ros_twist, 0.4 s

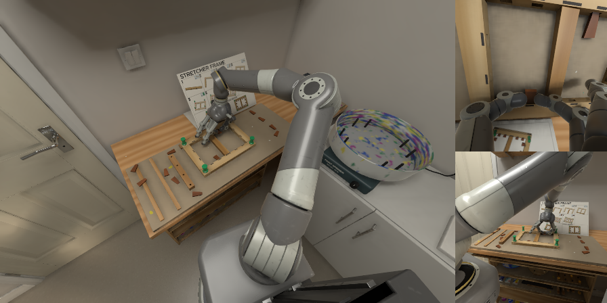R 647 -55 36, -4 12 -99, -29 95 12, 12, tips 0 -20 158, 30 108 169, 0 15 160, -30 108 169. Camera 11 130 690, 59 -22 -78, -35 -94 0

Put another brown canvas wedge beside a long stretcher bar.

twist: {linear: {x: 0.000, y: 0.000, z: 0.002}, angular: {x: 0.00, y: 0.00, z: 0.00}}
gripper: {position: 0.012}
thumb: {thumb_x: 0.000, thumb_y: -0.009, thumb_z: 0.003}
index: {index_x: 0.000, index_y: 0.000, index_z: 0.000}
middle: {middle_x: 0.000, middle_y: 0.013, middle_z: 0.005}
ring: {ring_x: 0.000, ring_y: 0.000, ring_z: 0.000}
